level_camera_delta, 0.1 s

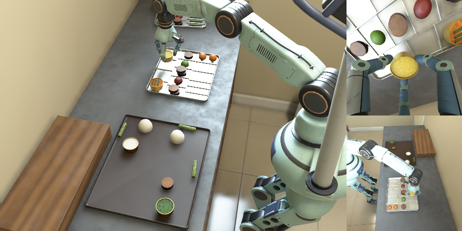R -38 991 1301, 1 100 -2, -96 1 -28, 52, tips 0 -34 146, 28 17 147, -30 17 147. Base. Camera 1067, -1 73 68, 100 1 0

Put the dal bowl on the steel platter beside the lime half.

R498512518501500501485t500507498i491494497m510494497 B500500500
